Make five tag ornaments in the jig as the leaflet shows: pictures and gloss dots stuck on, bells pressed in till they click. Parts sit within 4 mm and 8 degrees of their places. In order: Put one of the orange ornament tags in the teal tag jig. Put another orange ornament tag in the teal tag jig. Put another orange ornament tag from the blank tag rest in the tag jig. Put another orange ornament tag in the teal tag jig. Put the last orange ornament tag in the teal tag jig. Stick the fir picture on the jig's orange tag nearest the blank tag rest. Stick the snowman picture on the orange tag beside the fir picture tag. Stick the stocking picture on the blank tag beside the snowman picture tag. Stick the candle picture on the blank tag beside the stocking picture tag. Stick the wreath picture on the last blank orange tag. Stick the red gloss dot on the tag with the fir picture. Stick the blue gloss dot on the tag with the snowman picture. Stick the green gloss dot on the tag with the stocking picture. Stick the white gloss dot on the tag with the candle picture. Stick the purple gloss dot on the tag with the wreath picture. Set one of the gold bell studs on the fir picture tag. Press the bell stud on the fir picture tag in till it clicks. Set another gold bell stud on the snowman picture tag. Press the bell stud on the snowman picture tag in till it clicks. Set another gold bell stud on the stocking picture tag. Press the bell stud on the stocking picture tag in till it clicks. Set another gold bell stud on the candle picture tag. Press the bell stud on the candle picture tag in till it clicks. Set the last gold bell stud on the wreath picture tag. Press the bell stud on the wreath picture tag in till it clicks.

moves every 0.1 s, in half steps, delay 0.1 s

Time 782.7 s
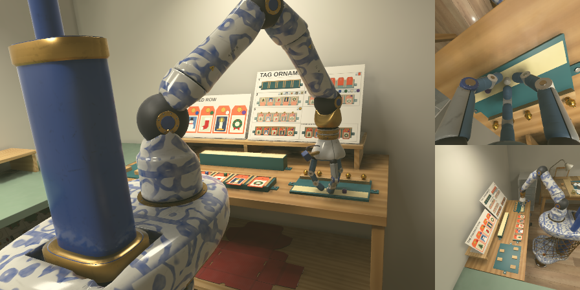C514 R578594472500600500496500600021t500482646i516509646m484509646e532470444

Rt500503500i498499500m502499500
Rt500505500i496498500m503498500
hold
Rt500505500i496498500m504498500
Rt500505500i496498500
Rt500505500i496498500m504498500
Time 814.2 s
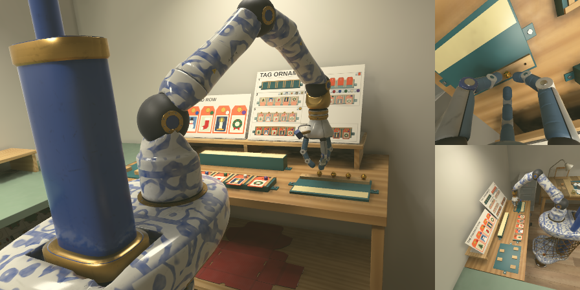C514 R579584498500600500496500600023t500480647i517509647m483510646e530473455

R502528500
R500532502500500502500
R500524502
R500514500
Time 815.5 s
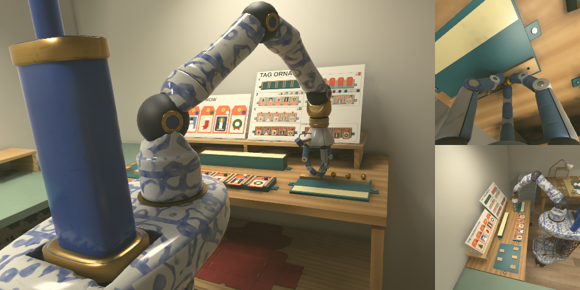C514 R580591498499600500496500600013t500486647i513507647m487507647e532477457

Rt500504497i494496496m505497497
Rt500508495i490494493m509494494
Rt500509496i489493494m511494494
Ri490494494
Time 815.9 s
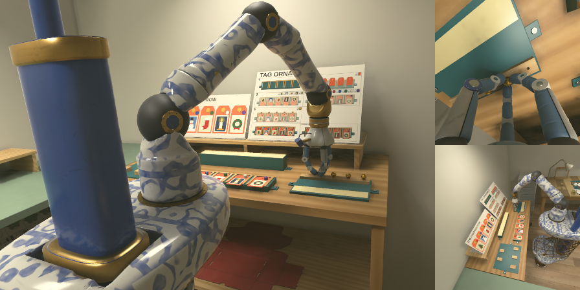C514 R580591498499600500496500600011t500487646i511507646m488506646e532477457

hold
hold
R500480500
R494462501500498500500
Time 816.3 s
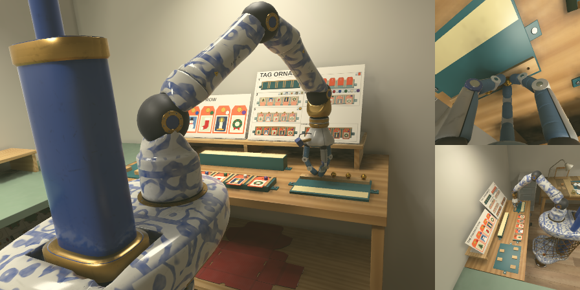C514 R580589498499600500496500600011t500488646i511507646m488507646e532476456

R471458508500486500500
R442466516500474500500
R416480526500460500500
R398492532500452500500
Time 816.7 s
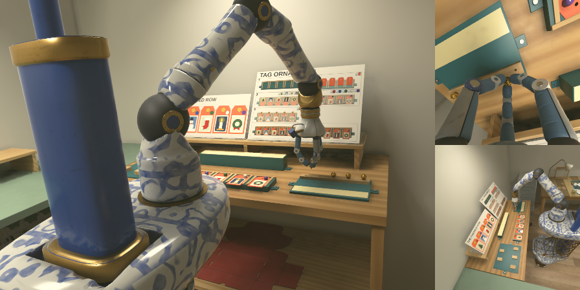C514 R569582502500600500478499597011t500488646i511507646m488507646e525469455

R393500533500450500500
R393502533500450500500
R391502534498448502500
R391500534498448502500
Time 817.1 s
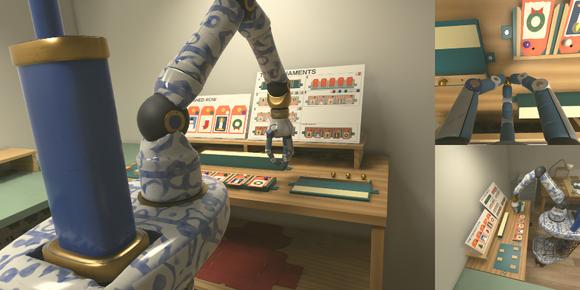C514 R545582509500600500443500582011t500488646i511507646m488507646e517463458

R391502534500448500500
R391500534500448500500
R391500534500450502500
R391500534500450502500
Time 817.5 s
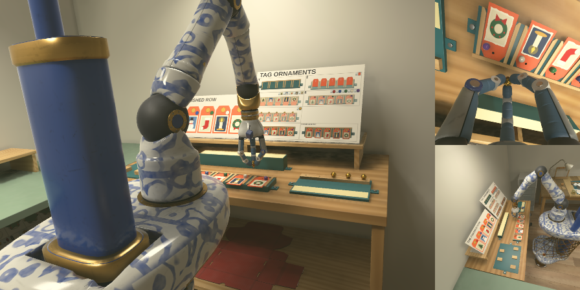C514 R522583516500600500416500555011t500488646i511507646m488507646e509461462

R393502533500450500500
R393502533500448500500
R391502534498448502500
R395500533498450502500m511495494
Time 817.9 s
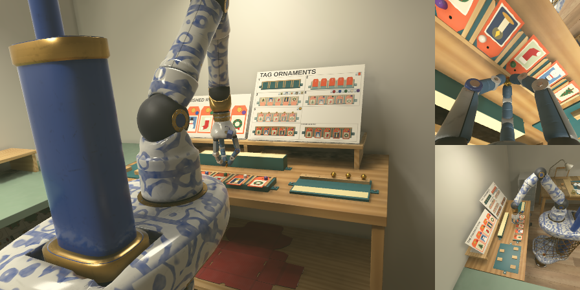C514 R498583524500600500402500519011t500488646i511507646m488507646e502461468

R412500529500460500500
R433500520502470500500
R463500510500482502500
R488500503500494502500
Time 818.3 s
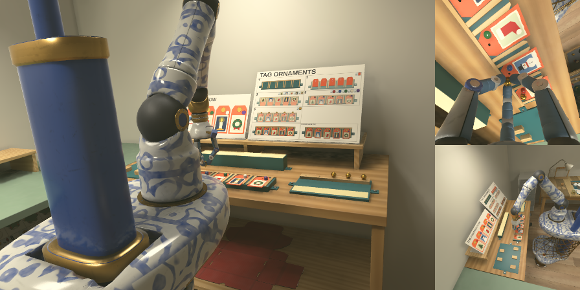C514 R483583528500600500400500495011t500488646i511507646m488507646e497463472

hold
hold
R502518500
R504536499500500502500
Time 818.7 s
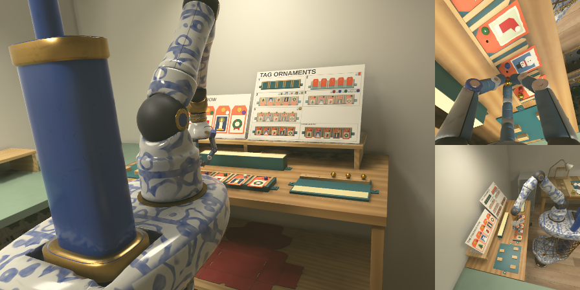C514 R483584528500600500400500496011t500488646i511507646m488507646e497463473

R502536500
R500524500
hold
R500502500
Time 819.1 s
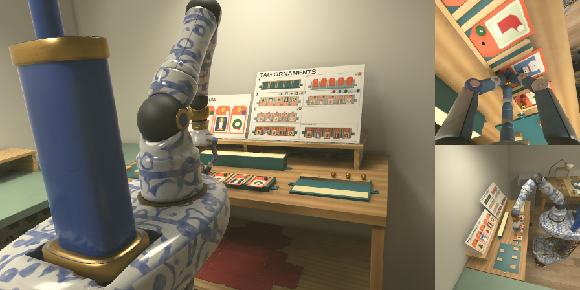C514 R484590528499600500400499495011t500488646i512507646m488507646e498466476

hold
hold
Rt500504498i495497497m506498497
Rt500501500i499500500m501500500
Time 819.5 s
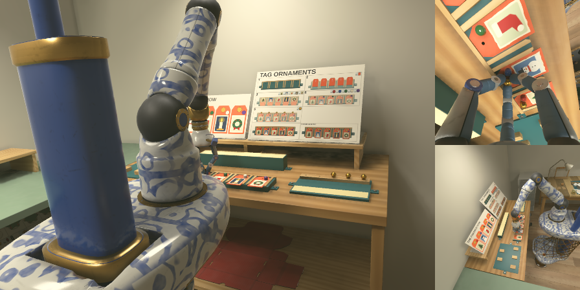C514 R484590528499600500400499495011t500488646i512507646m488507646e498466476

Rt500499500i501500500m499500500
Rt500498500i501501500m499501500
Rt500498500i502501500m498501500
Rt500498500m498501500
hold
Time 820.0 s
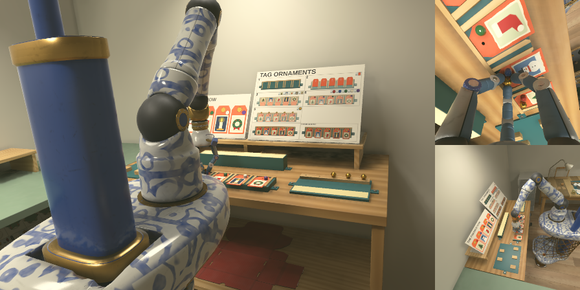C514 R484590528499600500400499495017t500484647i514508647m485509646e498466476

Rt500498500
Rt500498500
Ri501501500
hold
R500498500
R500494500
R500488500
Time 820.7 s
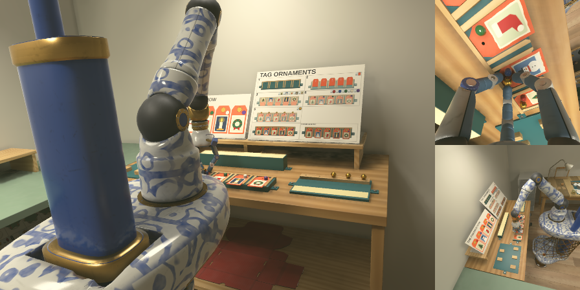C514 R484590528499600500400499495020t500482647i515509647m485509646e498466475

R500486500
hold
hold
hold
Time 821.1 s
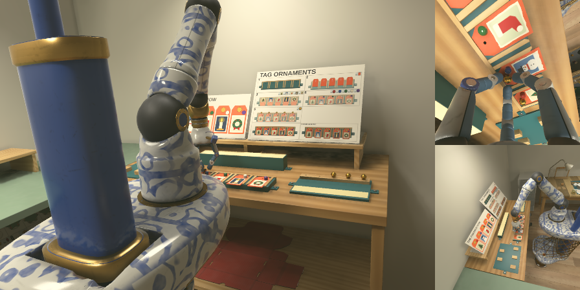C514 R484588528499600500400499495020t500482647i515509647m485509646e498465474

R500496500t500505500i496497500m504498500
R500490500
R500490500t500505500i495497500m504498500
Rt500505500i495497500m504498500
Rt500505500i495497500m504498500
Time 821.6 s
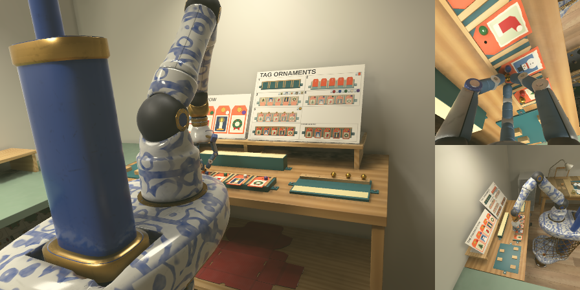C514 R484586528499600500400499495010t500488647i511506647m489507647e498465474

Rt500505500i495497500m504497500
R500504500t500506500i495497500m504497500
R500510500m504497500
R500516500t500503499i496498498m503498499
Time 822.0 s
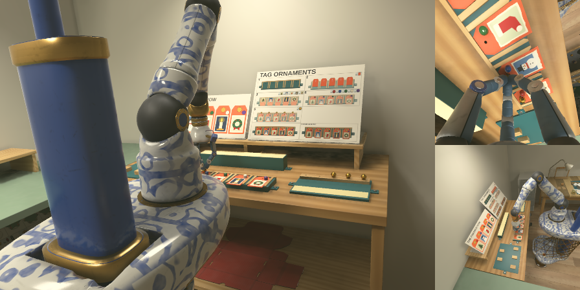C514 R484587528499600500400499495000t500493648i507504648m492505647e498465474

R500520498t500507496i490494494m508495495
R502528500
R502534500
hold
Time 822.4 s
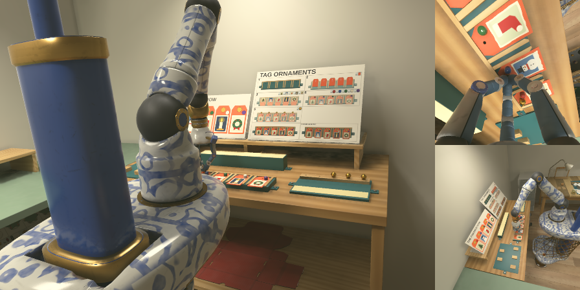C514 R484588528499600501400499495000t500494647i508505648m492505647e498465475

hold
R500520502
R502510502
R500498502
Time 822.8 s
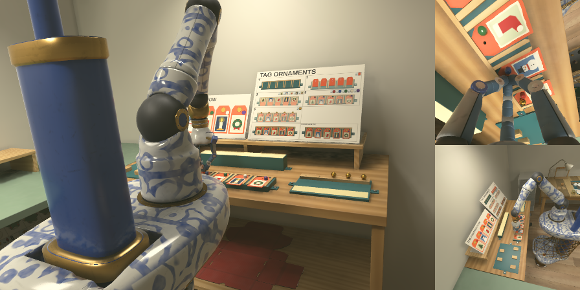C514 R484588528499600500400499495001t500494647i508505648m492505647e498465475

R500490502
R500490502
hold
Rt500507496i490494494m509495495
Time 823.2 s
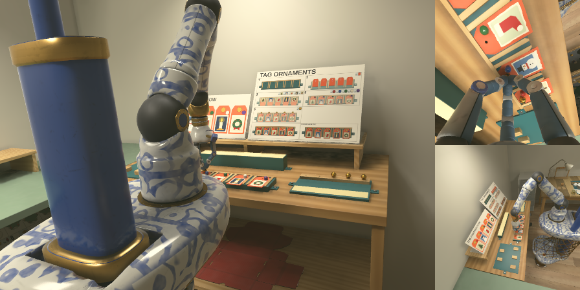C514 R484586529499600500400499495000t500494647i506504647m493504647e498465474

Rt500508495i489493493m510494494
R505500497500502500500
R527500490500514500500t500503497i494496495m505497496
R555498482500530500500t500494499i504501498m496502499
R582496472500544500500t500488500i510505499m490505500
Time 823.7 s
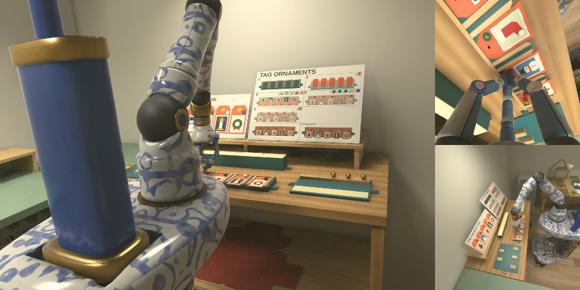C514 R490586527499600500400499506000t500492646i507504646m493504646e500464472

R599496467500552500500t500488501i510506501m490506501
R605498465500556500500i508505501m493504501
R607498463498558498500
R607496463498558498500
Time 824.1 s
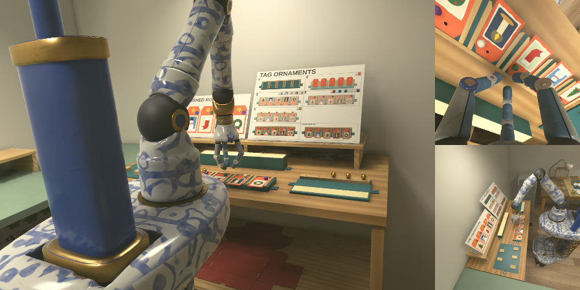C514 R511586519499600500411499545023t500480647i516510646m484509646e506462465

R607496465500558498500
R607498465500556498500
R607498465500556500500
R607496465500558500500
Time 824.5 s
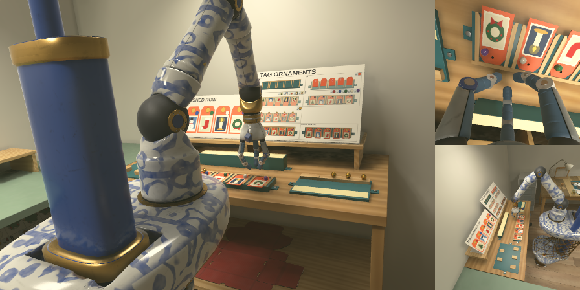C514 R534585512499600500438499578023t500480647i517510646m483509646e513463460

R607496463500558498500
R605498463500556498500
R607498465500556498500
R607496465500550498500
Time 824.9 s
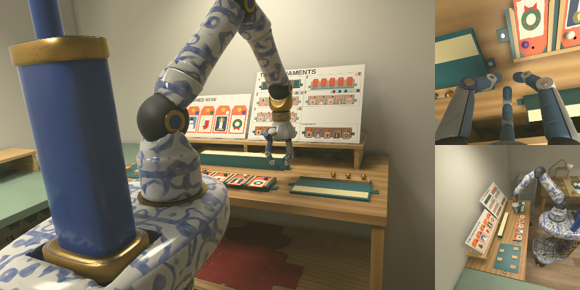C514 R557584504499600500476500597023t500480647i517510646m483509646e521466457

R607498465500542498500
R605498465500524498500
R603500466
R588500471
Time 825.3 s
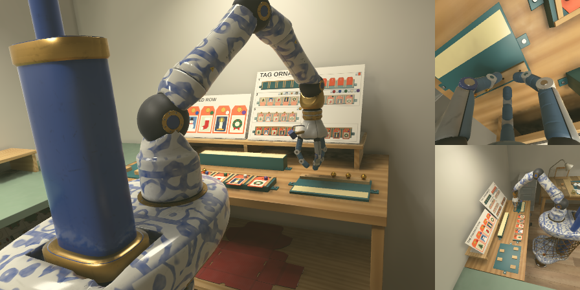C514 R580584496499600500496500600023t500480647i517510646m483509646e530473455

R565500478
R534498489
R511500496
hold
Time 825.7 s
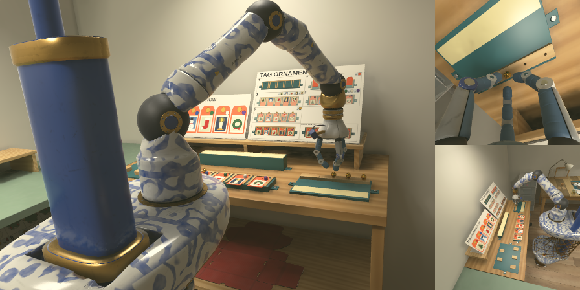C514 R589584493500600500495500600023t500480647i517510646m483509646e534477453

hold
hold
hold
R500514502500502502500
R500530502
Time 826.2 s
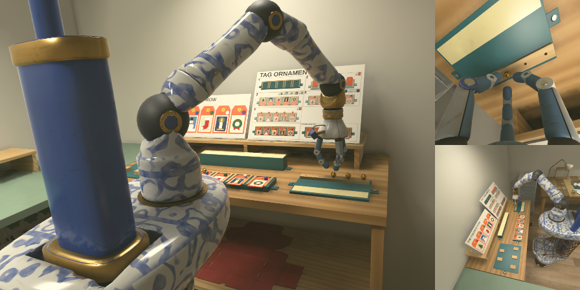C514 R589584493500600500495500600023t500480647i517510646m483509646e535477453

R500534500
R500524500
R500512500
hold
